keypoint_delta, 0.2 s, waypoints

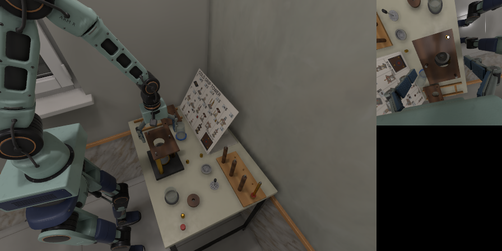R -155 649 529, -1 100 0, -92 -1 -39, 134. Base. Camera 874, -3 74 67, 100 4 0

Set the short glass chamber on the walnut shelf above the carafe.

R504491485458500493542500505
